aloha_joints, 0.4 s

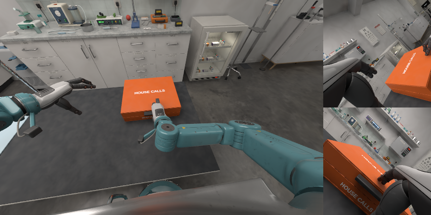R joints 51 20 -81 121 -16 -98 79, 462 -28 71, 42 0 -91, 91 0 42, 96, tips 15 -12 123, 21 107 124, 4 109 125. L joints 66 86 -68 129 57 -18 27, 488 253 202, 41 -29 -86, -71 49 -50, 96, tips 15 12 123, 21 -106 124, 4 -106 125. Torso joints 274. Base. Head -8 52. Camera 154 -10 522, 61 -9 -79, -14 -99 0
[1.152, 1.498, -1.183, 2.247, 0.986, -0.313, 0.475, 1.00, 0.015, 0.012, 0.123, 0.021, -0.106, 0.124, 0.004, -0.106, 0.125, 0.891, 0.356, -1.413, 2.119, -0.280, -1.709, 1.378, 1.00, 0.015, -0.012, 0.123, 0.021, 0.107, 0.124, 0.004, 0.109, 0.125, 0.274, 0.000, 0.000, 0.000, -0.139, 0.907]

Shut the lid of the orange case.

[1.153, 1.498, -1.182, 2.247, 0.989, -0.314, 0.474, 1.00, 0.015, 0.012, 0.123, 0.021, -0.106, 0.124, 0.004, -0.106, 0.125, 0.893, 0.354, -1.400, 2.122, -0.259, -1.713, 1.369, 1.00, 0.015, -0.012, 0.123, 0.021, 0.106, 0.124, 0.004, 0.104, 0.126, 0.274, 0.000, 0.000, 0.000, -0.139, 0.907]
